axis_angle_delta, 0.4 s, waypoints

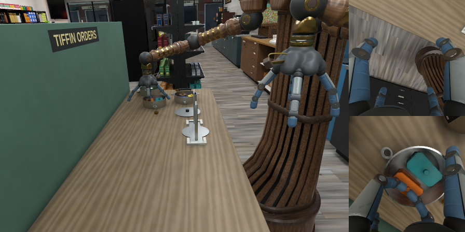R 704 -425 41, -1 0 -100, 15 99 0, 7, tips 0 -13 163, 131 -1 170, -1 14 162, -140 0 161. L 377 538 278, 0 0 -100, 79 -61 0, 195, tips 0 110 179, 110 0 179, 0 -110 179, -110 0 179. Base. Camera 863 1109 537, -19 -91 -38, -97 23 -5

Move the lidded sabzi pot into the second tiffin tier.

right position: 0.0 0.0 -0.1; rotation: -0.56 -0.76 0.33 0.1; gripper: 1.6; thumb: 0.0 -0.4 0.0; index: 0.0 0.0 0.0; middle: 0.0 0.5 0.1; ring: 0.0 0.0 0.0
left position: 0.0 0.0 0.0
base: 0.0 0.0 0.0
